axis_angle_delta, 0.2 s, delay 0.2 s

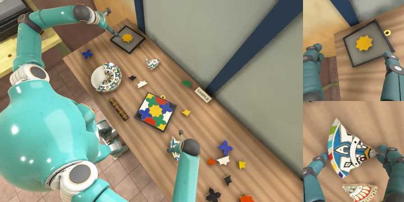R 444 -373 837, -1 1 -100, 91 -41 -1, 105, tips 0 -62 145, 12 60 146, -12 61 147. L 542 433 994, 61 24 -76, -13 -91 -40, 126, tips 0 75 145, 12 -74 147, -12 -74 147. Base. Camera 332 -300 1636, 17 28 -94, 82 -57 -3

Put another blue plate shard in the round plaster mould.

right position: 0.0 0.0 -0.2; rotation: -0.02 0.99 0.10 0.1; gripper: 9.2; thumb: 0.0 1.2 0.0; index: 0.0 -0.9 0.0; middle: 0.0 -0.8 0.0
left position: 0.0 0.0 -0.2; rotation: -0.31 0.95 0.00 0.1
base: 0.0 0.0 0.0
